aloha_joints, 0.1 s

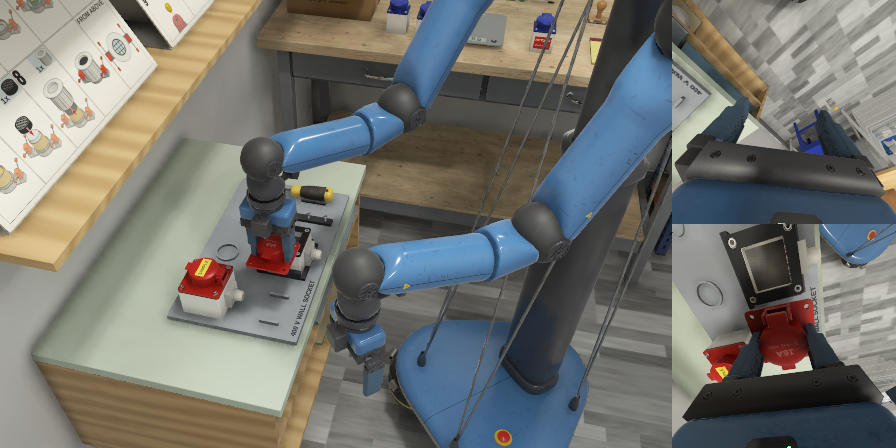R joints -10 27 75 0 -102 -36, 590 -126 129, 0 0 -100, -71 70 0, 57. L joints -5 22 81 0 -104 5, 568 172 123, 0 0 -100, 0 100 0, 94. Torso joints 845. Base. Camera 868 694 1025, -33 -64 -69, -89 46 -1
[-0.090, 0.391, 1.418, -0.003, -1.808, 0.089, 1.00, -0.174, 0.476, 1.302, 0.000, -1.780, -0.623, 0.61, 0.845, 0.000, 0.000, 0.000]

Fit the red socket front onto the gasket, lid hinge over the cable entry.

[-0.090, 0.390, 1.418, -0.003, -1.808, 0.089, 1.00, -0.162, 0.459, 1.332, 0.000, -1.792, -0.486, 0.51, 0.845, 0.000, 0.000, 0.000]
